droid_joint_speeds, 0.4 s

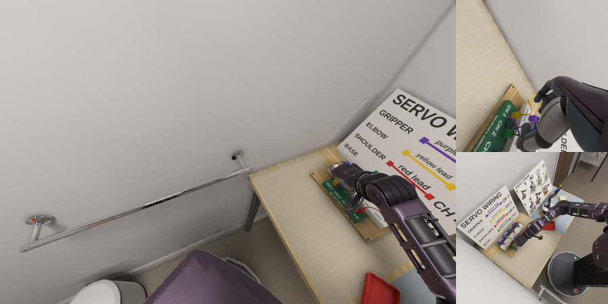R joints 51 31 -60 100 39 -61 -9, 561 -43 931, 37 -20 -91, 49 87 1, 24, tips 13 15 91, 13 65 91, 5 36 63, -8 34 55, -18 33 50. Torso joints 715. Base. Camera 108 49 1430, 46 43 -78, 67 -74 0

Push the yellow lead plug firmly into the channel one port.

[0.03, 0.19, -0.05, 0.71, -0.38, -0.51, 0.62, 0.68, 0.000, -0.001, -0.004, 0.000, 0.000, 0.000, 0.000, 0.000, 0.000, 0.000, 0.000, 0.000, 0.000, 0.000, 0.000, 0.000, 0.000, 0.000, 0.000]
